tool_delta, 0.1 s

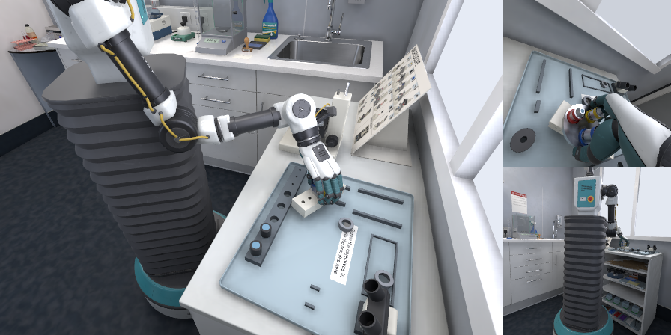R 175 502 496, 0 100 0, 54 0 -84, 67, tips 15 8 125, 22 92 125, 4 87 125, -12 83 122, -27 86 109. Base. Camera 1382, -2 65 76, 100 3 0

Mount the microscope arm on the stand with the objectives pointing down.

R499499480500500500485t503528497i499481500m501492499r500501500l500500500 B500500500
